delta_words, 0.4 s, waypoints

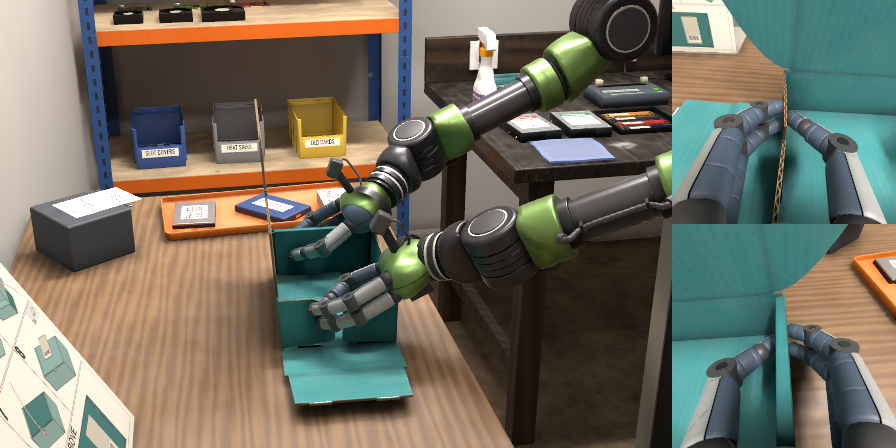R -64 556 1250, -84 54 -9, -12 -2 99, 4, tips 0 -11 144, 12 10 146, -12 10 145. L -23 544 1037, -89 43 -13, -12 5 99, 0, tips 0 9 144, 12 -8 147, -12 -6 147. Base. Camera 596, -1 38 92, 100 2 0

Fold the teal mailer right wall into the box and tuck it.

R left 2 down 12 cw 1 tipright 1 close 4t500518491i500484493m500486494 L up 4 away 2 tipaway 0 open 14t500510500i500490500m500487500 B500500500
